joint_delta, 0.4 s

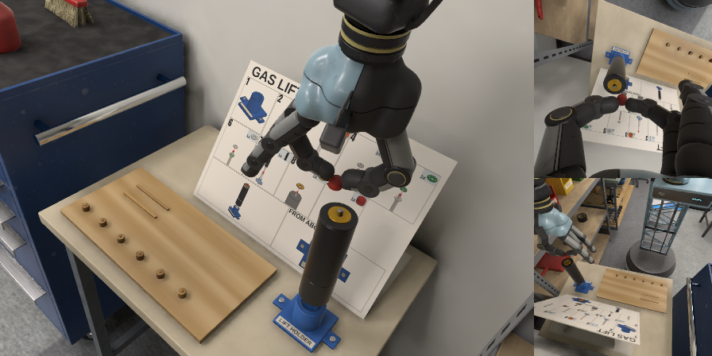R joints 51 46 39 84 -27 55 -117, 773 -326 1067, 12 5 -99, -34 94 1, 9, tips 0 -19 158, 30 99 175, 0 13 160, -30 99 175. Torso joints 562. Camera 414 -522 1393, 58 49 -65, 71 -69 11

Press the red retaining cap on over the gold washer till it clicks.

R499513499480497509486491t500508496i500500500m500488494r500500500
